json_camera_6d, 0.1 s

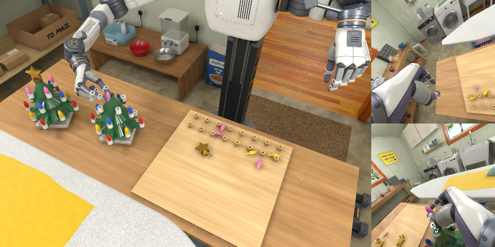R -266 -95 904, 83 55 6, -36 62 -69, 2, tips 16 35 124, 16 60 125, 7 44 68, -10 41 60, -22 40 55. L 377 -107 714, 0 67 74, 8 -74 67, 11, tips 15 -29 124, 15 -66 125, 6 -44 74, -10 -40 66, -21 -39 60. Base. Camera 843, 0 -67 -74
{"right": {"position": [-0.266, -0.095, 0.904], "rotation": [0.418, -0.557, -0.718, -0.363, 0.622, -0.694], "gripper": 0.002, "thumb": [0.016, 0.035, 0.124], "index": [0.016, 0.060, 0.125], "middle": [0.007, 0.044, 0.068], "ring": [-0.010, 0.041, 0.060], "little": [-0.022, 0.040, 0.055]}, "left": {"position": [0.377, -0.107, 0.714], "rotation": [-0.997, -0.060, 0.052, 0.079, -0.740, 0.668], "gripper": 0.011, "thumb": [0.015, -0.029, 0.124], "index": [0.015, -0.066, 0.125], "middle": [0.006, -0.044, 0.074], "ring": [-0.010, -0.040, 0.066], "little": [-0.021, -0.039, 0.060]}, "base": [0.000, 0.000, 0.000]}

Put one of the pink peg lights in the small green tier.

{"right": {"position": [-0.300, -0.092, 0.919], "rotation": [0.269, -0.559, -0.784, -0.448, 0.648, -0.616], "gripper": 0.000, "thumb": [0.015, 0.038, 0.123], "index": [0.016, 0.056, 0.124], "middle": [0.007, 0.044, 0.068], "ring": [-0.010, 0.041, 0.060], "little": [-0.021, 0.040, 0.055]}, "left": {"position": [0.377, -0.107, 0.714], "rotation": [-0.997, -0.059, 0.053, 0.079, -0.740, 0.668], "gripper": 0.011, "thumb": [0.015, -0.028, 0.124], "index": [0.014, -0.066, 0.126], "middle": [0.006, -0.044, 0.074], "ring": [-0.010, -0.040, 0.065], "little": [-0.021, -0.039, 0.059]}, "base": [0.000, 0.000, 0.000]}
